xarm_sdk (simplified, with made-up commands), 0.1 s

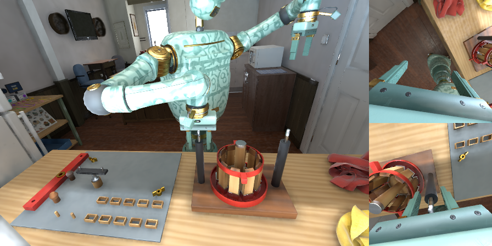R 363 -293 208, -2 1 -100, -69 -72 0, 50. L 398 256 428, 0 0 -100, 0 -100 0, 110. Base. Camera 725 -584 543, -74 49 -47, 59 80 -9
right.set_servo_cartesian([363.2, -292.7, 208.1, 179.8, 1.2, -44.0])
right.set_gripper_position(384)
left.set_servo_cartesian([398.3, 255.5, 427.5, -180.0, -0.2, 0.0])
left.set_gripper_position(850)
base.move(0.0, 0.0, 0.0)

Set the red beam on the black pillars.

right.set_servo_cartesian([363.3, -292.8, 208.0, 179.8, 1.1, -44.0])
left.set_servo_cartesian([398.1, 255.5, 427.4, -180.0, -0.2, 0.0])
base.move(0.3, -0.1, 0.0)
